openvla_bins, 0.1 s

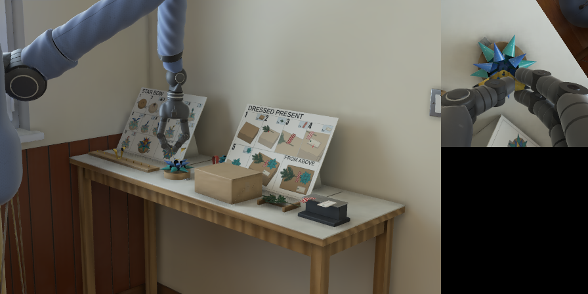R -179 0 2418, -7 97 22, -100 -7 -1, 0, tips 0 -10 177, 15 10 178, -15 10 178. Base. Camera 645, 1 -98 -22

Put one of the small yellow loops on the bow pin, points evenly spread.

128 129 128 129 129 128 0 128 128 128 128 128 128 128 128 128 128 128 128
